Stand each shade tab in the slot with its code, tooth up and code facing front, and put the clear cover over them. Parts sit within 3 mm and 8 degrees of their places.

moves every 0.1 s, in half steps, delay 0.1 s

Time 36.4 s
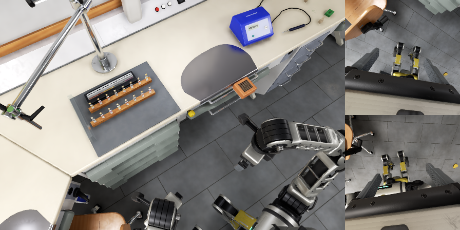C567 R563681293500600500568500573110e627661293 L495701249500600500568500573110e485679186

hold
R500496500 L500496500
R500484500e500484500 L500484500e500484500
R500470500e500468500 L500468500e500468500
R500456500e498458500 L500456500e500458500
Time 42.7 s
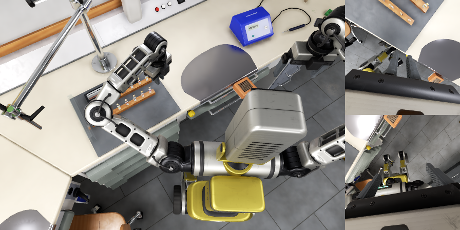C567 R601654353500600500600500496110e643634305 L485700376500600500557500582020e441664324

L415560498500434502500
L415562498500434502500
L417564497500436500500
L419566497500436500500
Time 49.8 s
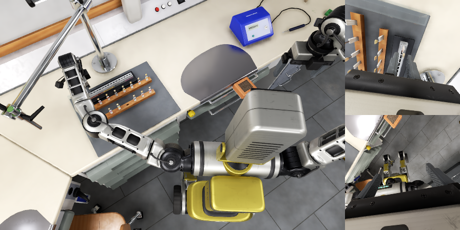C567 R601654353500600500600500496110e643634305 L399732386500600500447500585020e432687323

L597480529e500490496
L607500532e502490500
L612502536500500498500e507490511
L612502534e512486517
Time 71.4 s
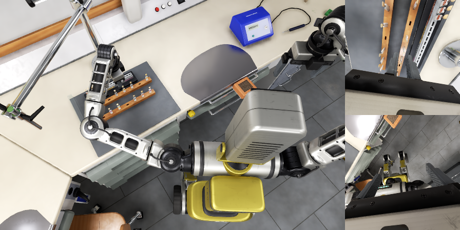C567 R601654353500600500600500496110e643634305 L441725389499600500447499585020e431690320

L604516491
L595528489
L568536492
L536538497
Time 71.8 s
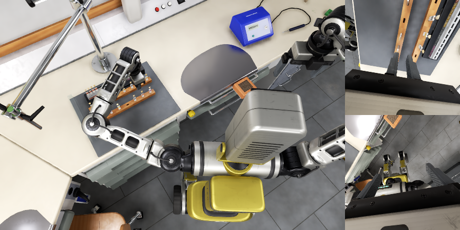C567 R601654353500600500600500496110e643634305 L462729386499600500447499585020e432690322

L512528499
L504512500
hold
L500500500
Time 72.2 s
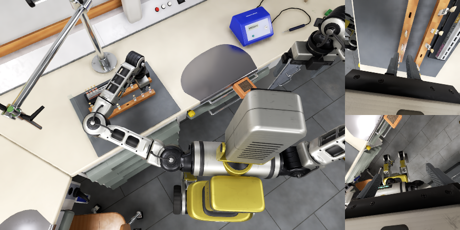C567 R601654353500600500600500496110e643634305 L464733386500600500447500585020e432691323

L498502500
L498524500
L500554500
L500566500e498508496
L500560498
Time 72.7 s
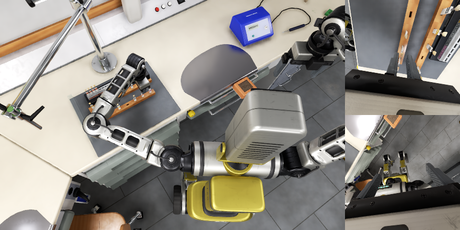C567 R601654353500600500600500496110e643634305 L464739386500600500447500585020e431692323

L500538500
L500520500
hold
hold
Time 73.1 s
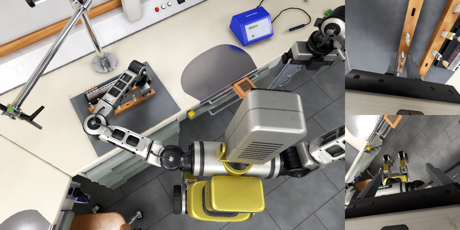C567 R601654353500600500600500496110e643634305 L464748386500600500447500585020e431693322

L500500500500500500480
hold
hold
hold
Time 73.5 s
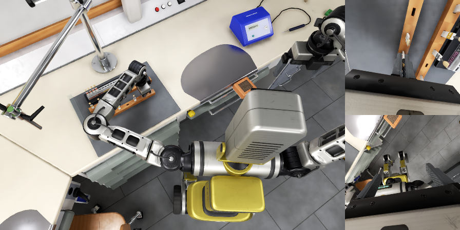C567 R601654353500600500600500496110e643634305 L464748386500600500447500585004e431693322

L500498500
L500482500
L500460500
L496434500
L488416501
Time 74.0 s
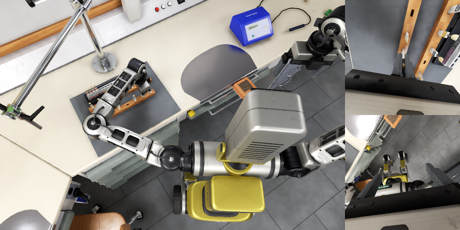C567 R601654353500600500600500496110e643634305 L464742386500600500447500585004e431693322

L460424506
L427448511
L405470513
L397480513
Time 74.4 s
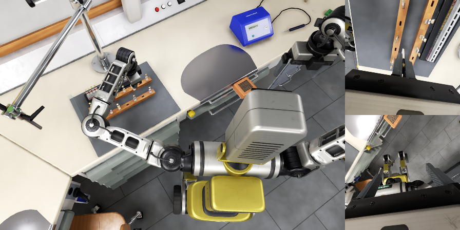C567 R601654353500600500600500496110e643634305 L453728388500600500447500585004e431690322

L397488515
L395494516
L395500516e505492512
L397506515e508490517
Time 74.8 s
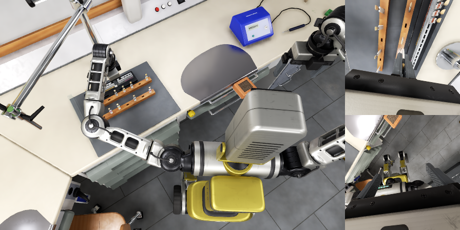C567 R601654353500600500600500496110e643634305 L431726391501600500447501585004e431690321

L405522515e510492517
L415540514e510502523
L441546509
L472544505
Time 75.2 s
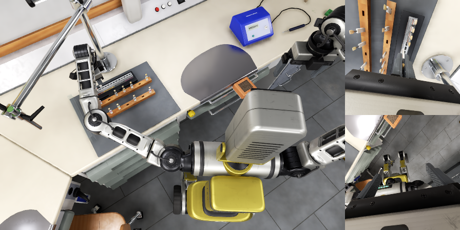C567 R601654353500600500600500496110e643634305 L412731393501600500447501585004e433689325

L492528503
hold
L500502500
hold
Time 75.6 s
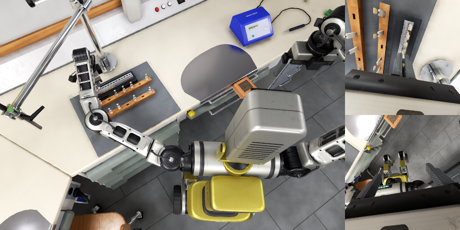C567 R601654353500600500600500496110e643634305 L410736394500600500447500585004e433691326

hold
L500502502
L502506502
L502508502
L500510500
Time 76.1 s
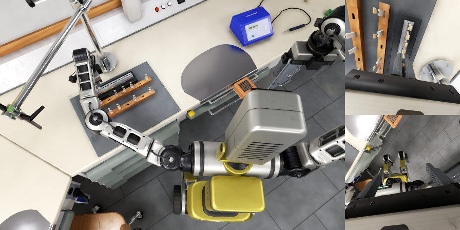C567 R601654353500600500600500496110e643634305 L410737394500600500447500585004e433691326

L500512500
L500512500
L500514500
L500520500
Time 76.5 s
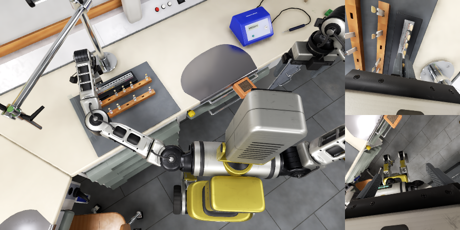C567 R601654352500600500600500496110e643634305 L410738394500600500447499585004e433692326

L500524500
L500518500
L500510500
L500512500
